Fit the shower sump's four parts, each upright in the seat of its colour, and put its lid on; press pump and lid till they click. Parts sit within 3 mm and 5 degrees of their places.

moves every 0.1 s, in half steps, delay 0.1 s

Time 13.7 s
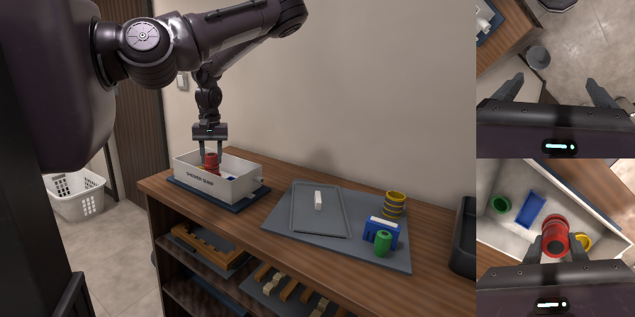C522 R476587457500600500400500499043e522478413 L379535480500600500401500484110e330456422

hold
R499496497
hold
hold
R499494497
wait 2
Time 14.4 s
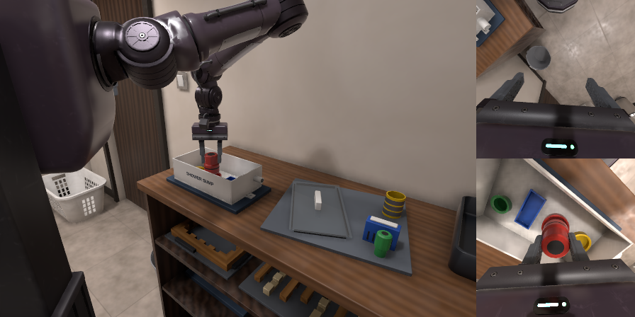C522 R476586457500600500400500499043e522478413 L379535480500600500401500484110e331456422

R499510497
R499520497
R498520499
R498518499500500500500
R499518497
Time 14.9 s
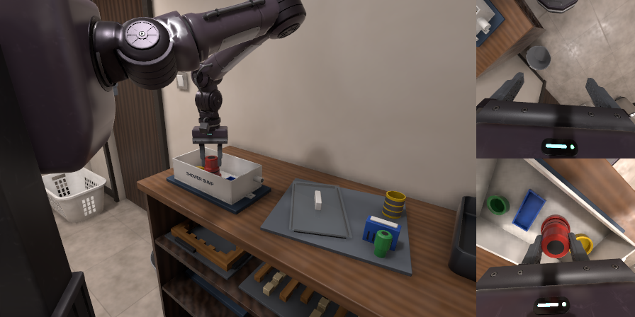C522 R476591457500600500400500499043e521479416 L379535480500600500401500484110e331456422

R497516496
R497518496
R497520496
R498524495
R498532495
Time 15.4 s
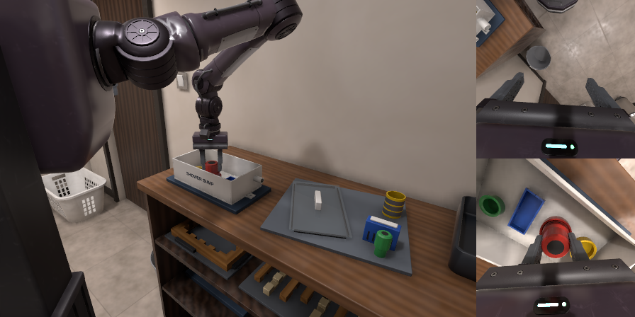C522 R476594458500600500400500499043e519479419 L379534480500600500401500484110e331456422

hold
hold
R498522495
R498512495
R498502495
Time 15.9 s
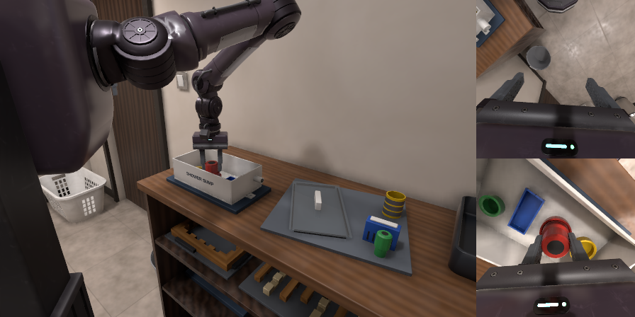C522 R476594458500600500400500499043e520479418 L378535480500600500401500484110e331457423

R498494495
R498492495
hold
R496492495
hold
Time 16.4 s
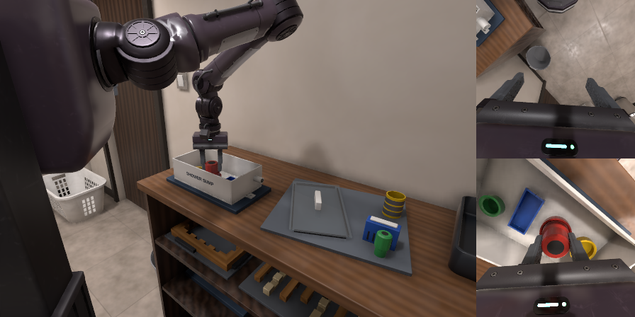C522 R476594458500600500400500499043e520480417 L378535480500600500401500484110e330456422

R496492495498500499510
hold
hold
hold
R500494496500500500500
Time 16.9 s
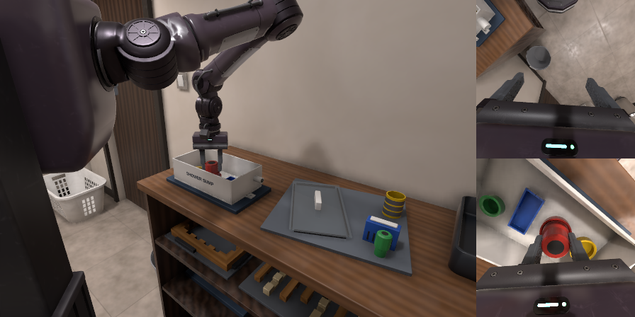C522 R476594458500600500400500499050e520479418 L379535480500600500401500484110e330456422

hold
R501498498
R499478497
R499452497
R505438491500504500500
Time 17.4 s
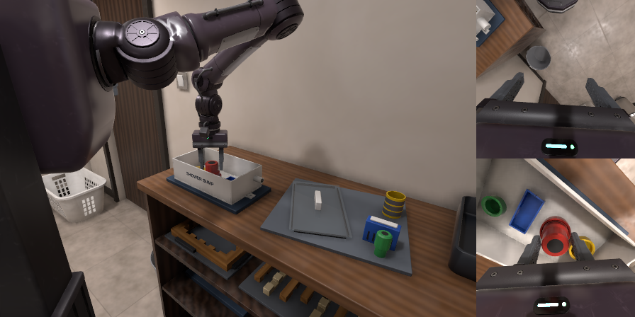C522 R476590457500600500400500499053e521478414 L379535480500600500401500484110e331456422

R513436484500508500537
R523458479498508499500
R529482477498506499500
R531492476500506500500e520536461
R530494475501506498500e514512462
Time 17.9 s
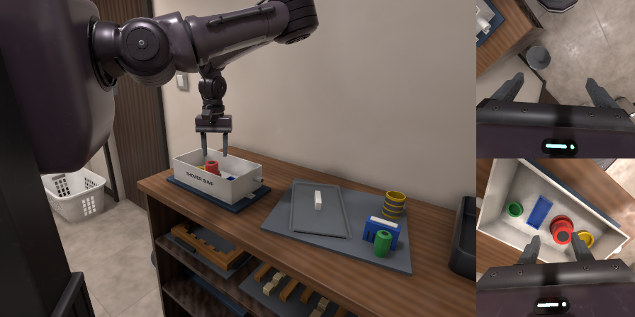C522 R481579453500600500400500505068e529486401 L379535480500600500401500484110e331456422

R533494470501506498500e499462465
R545494461501508498500e487420458
R553496454500508500500e478412453
R562498450500510500500e479432447
R575498443500512500500e478448440
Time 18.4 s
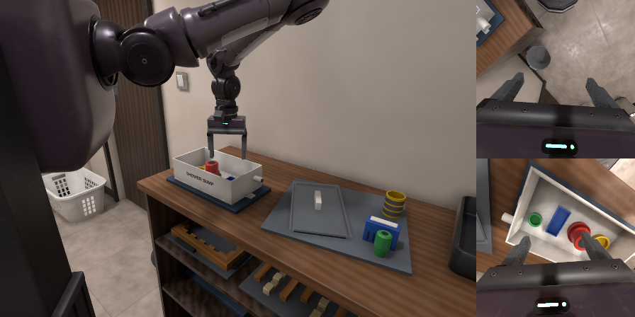C522 R491578446500600500401500511090e526471391 L378535480500600500401500484110e330456422

R581500437500514500500
R583500434500514500500
R583498434498514499500
R582498436498514499500
R582498436500514500500
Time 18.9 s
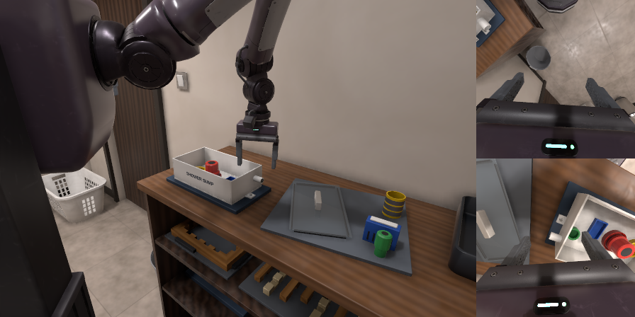C522 R517578428500600500403500525090e517455372 L379535480500600500401500484110e331456422

R582498436500512500500
R583498436500512500500
R583498436500514500500
R582498436501514498500
R582500436501514498500
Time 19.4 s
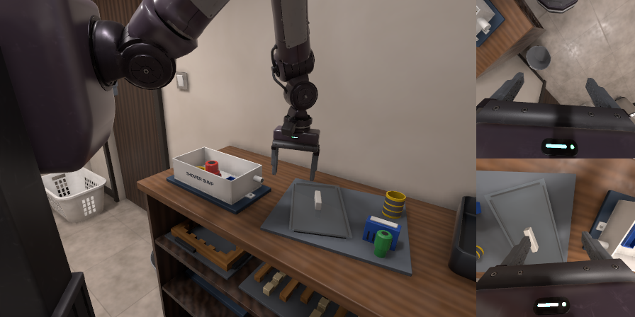C522 R540578410499600500407499538090e513452365 L379535480500600500401500484110e331456422

R582498436498514499500
R581500437498514499500e509506512
R581504437500514500500e514512517
R581510437500514500500
R581514437501514498500
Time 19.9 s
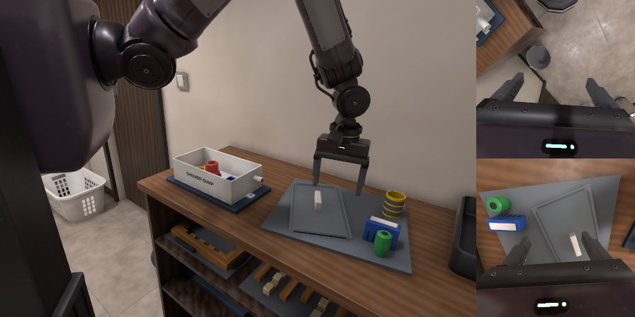C522 R564579393499600500413499550090e516455366 L378535480500600500401500484110e331457422

R578520438501512498500
R567522446499510497500
R549520461498510499500
R529512477
R510504490501502498500
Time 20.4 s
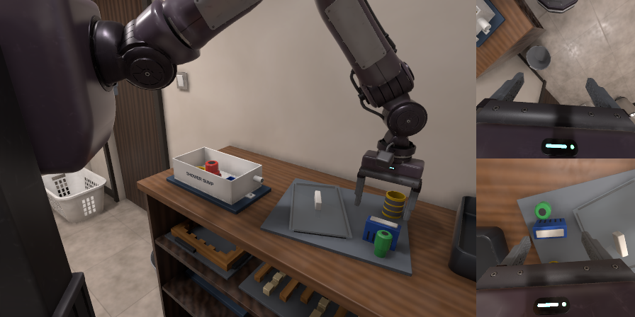C522 R582585380499600500419500559090e522465367 L379535480500600500401500484110e330456422

hold
hold
hold
R498514499
R497530498
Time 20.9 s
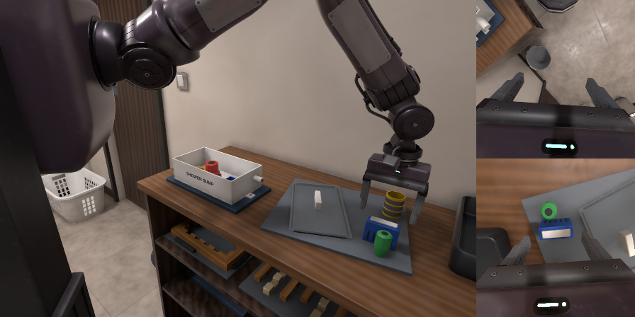C522 R583585379500600500419500559090e523466367 L378535480500600500401500484110e330456422

R497536498
R498534499500500500460
R497530498500500500460
R497524498500500500460
R498512499
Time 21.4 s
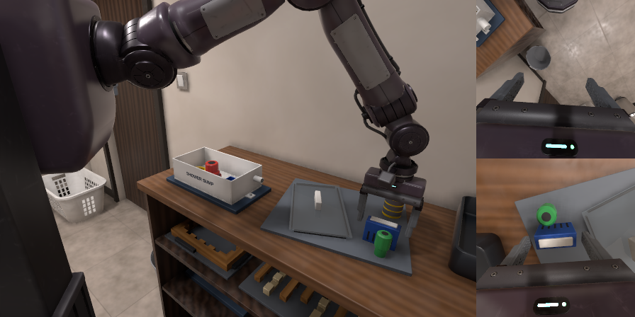C522 R583595379500600500419500559090e526472368 L379535480500600500401500484110e330456422

R499502497500500500460
R497498496500500500460
R497498498500500500490
R497498498500500500490
R499498497500500500490
hold
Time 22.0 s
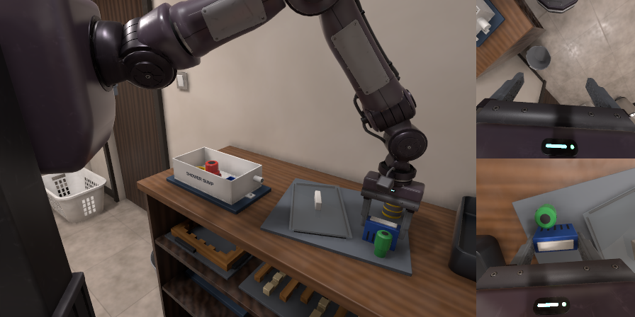C522 R583596380500600500419500559069e526472368 L379535480500600500401500484110e330456422

hold
R497498498
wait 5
R497500498
hold
hold
R497476496
R497448498
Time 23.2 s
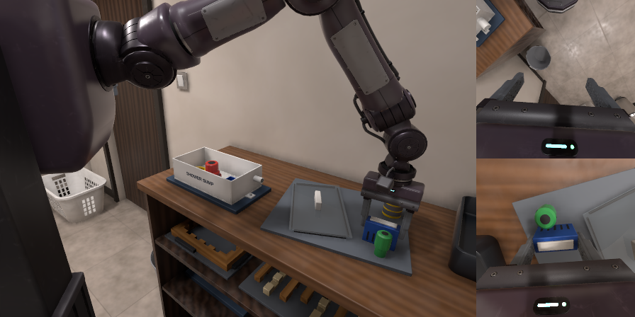C522 R582596379500600500419500559069e525471367 L379535480500600500401500484110e330457422

R498418499500492500500
R493404501500482500500
R481412510500472500500
R465432522500464500500
R447456537502462501500e467450518
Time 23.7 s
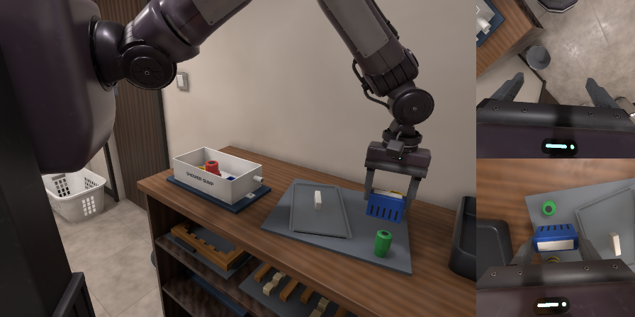C522 R579574381500600500411500545069e516455367 L378535480500600500401500484110e330456422

R432476549502462501500
R419490556500462500500
R412496559500464500500
R410498560500464500500
R411498561500462500500
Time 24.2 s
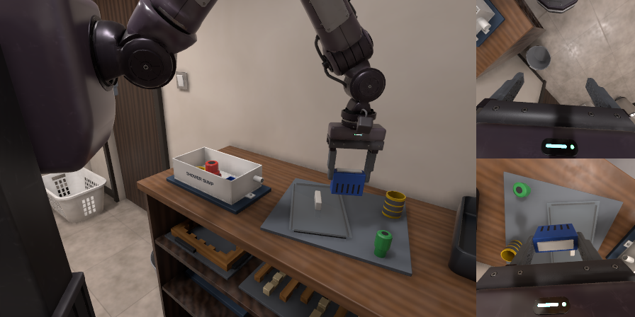C522 R559570397500600500400500510069e507444371 L378535480500600500401500484110e331456422

R411498561502462501500
R410498562502462501500e492492502
R411498561502462501500e504506489
R411498561502464501500e520524477
R411498561499464502500e536538476
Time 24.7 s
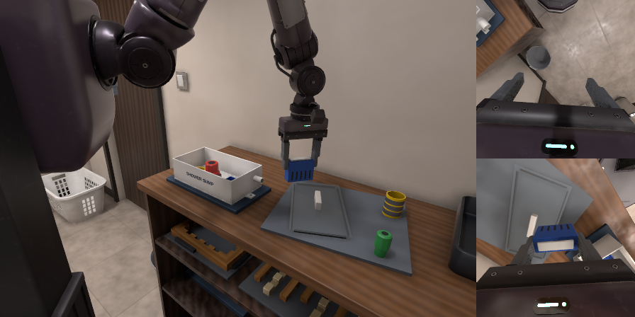C522 R534570414500600500404500473069e506444369 L378535480500600500401500484110e331456422

R411498561500462500500e548550488
R413498562500462500500e550550509
R412498563500462500500
R410498562500462500500
R411498561500464500500
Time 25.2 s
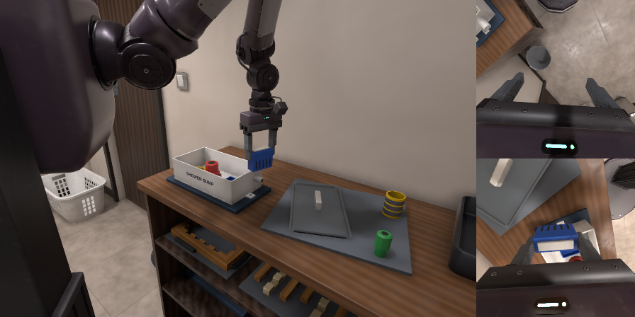C522 R509570432501600500420500440069e517455374 L379535480500600500401500484110e331456422

R419498556502468501500
R428502547502474501500
R444512535502486501500
R460526526
R476544514
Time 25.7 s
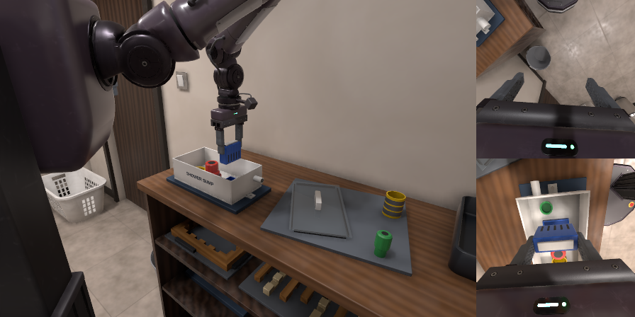C522 R491571445500600500436500423069e523463388 L378535480500600500401500484110e331456422

R491556504500500500500
R498554499e510538531
R497544496
R498524495
hold
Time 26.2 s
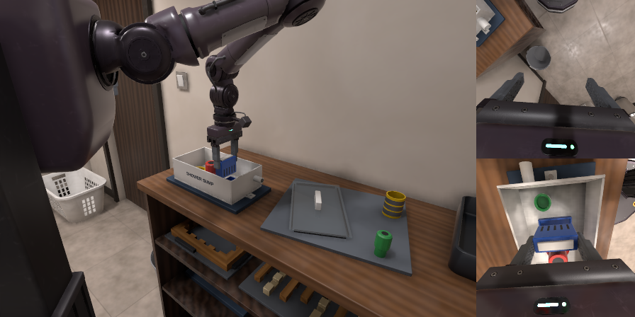C522 R488586447500600500436500423069e526475398 L379535480500600500401500484110e330456422

hold
hold
R502510497
R504522497
R501524498501500503500
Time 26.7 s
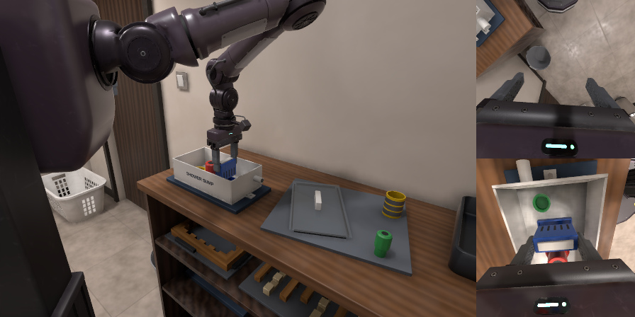C522 R488588447500600500436500423069e527477399 L378535480500600500401500484110e330456422

R499520497
R499518497
R499516497501500498510
R499508497
hold
